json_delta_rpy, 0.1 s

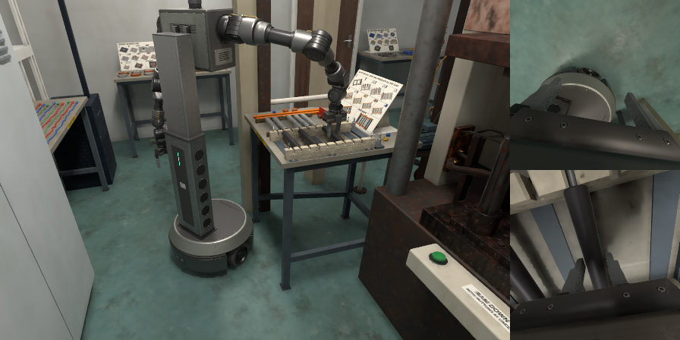R 326 -654 909, 0 0 -100, 82 -57 0, 36. L -20 385 562, 0 0 -100, 98 17 0, 110. Base. Camera -1109 -1338 1549, 67 57 -48, 64 -77 -2

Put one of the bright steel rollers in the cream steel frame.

{"right": {"position": {"x": -0.1, "y": 1.5, "z": 8.9}}}
